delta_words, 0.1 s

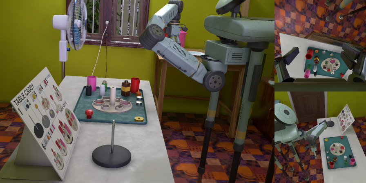R 216 319 1744, 0 100 0, 27 0 -96, 120. Base. Camera 1401, 2 31 95, 100 -7 0

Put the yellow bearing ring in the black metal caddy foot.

R right 0 tipaway 0 B529531444
